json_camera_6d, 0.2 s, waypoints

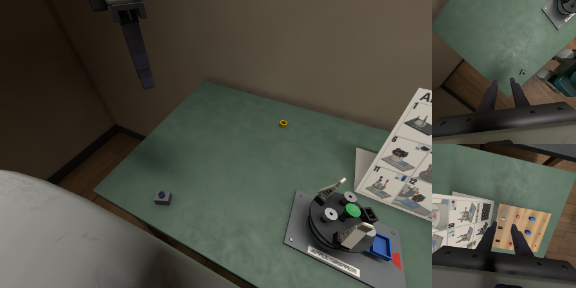R 701 204 286, -2 65 76, -40 69 -60, 41. L -148 -140 394, 0 65 76, 44 68 -59, 36. Base. Camera 512, 0 -66 -76
{"right": {"position": [0.701, 0.204, 0.286], "rotation": [0.917, 0.312, -0.250, -0.400, 0.690, -0.604], "gripper": 0.041}, "left": {"position": [-0.148, -0.140, 0.394], "rotation": [0.897, -0.334, 0.288, 0.441, 0.678, -0.588], "gripper": 0.036}, "base": [0.000, 0.000, 0.000]}

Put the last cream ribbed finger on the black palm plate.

{"right": {"position": [0.715, 0.217, 0.302], "rotation": [0.898, 0.332, -0.288, -0.439, 0.680, -0.587], "gripper": 0.041}, "left": {"position": [-0.148, -0.140, 0.393], "rotation": [0.898, -0.334, 0.288, 0.441, 0.678, -0.588], "gripper": 0.036}, "base": [0.000, 0.000, -0.001]}
